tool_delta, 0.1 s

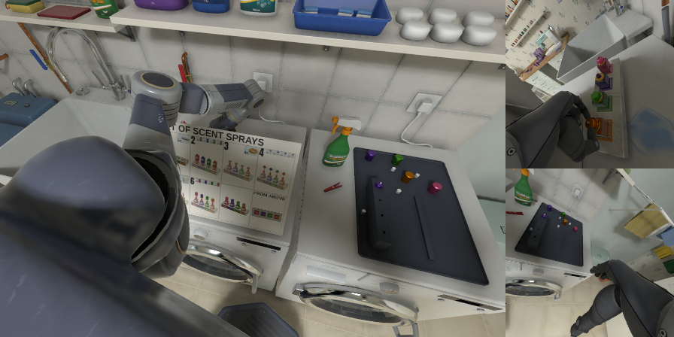R 461 421 -49, 0 100 0, 63 0 78, 96, tips 15 -12 123, 21 106 124, 4 106 125, -13 107 122, -28 104 102. L -116 593 594, 0 100 0, 100 0 4, 9, tips 17 -30 107, 18 -63 108, 6 -45 63, -10 -43 57, -22 -42 51. Base. Head 39 52. Camera 676, 0 79 62, 100 0 0

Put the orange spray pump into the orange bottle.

R500500500t500500500 L500500501500500500505t500502500i500496500m500500502r500501502l501501502 B500500500
